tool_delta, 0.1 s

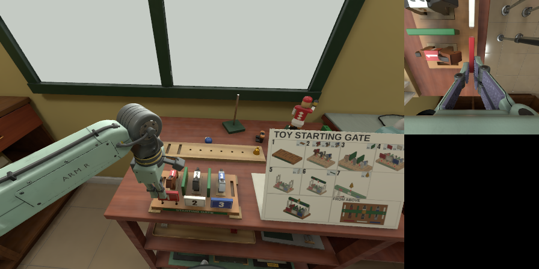R -129 436 277, 0 100 0, -7 0 -100, 8. Base. Camera 530, 0 62 78, 100 0 0

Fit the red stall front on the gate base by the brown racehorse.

R499500504500500500492 B500500500
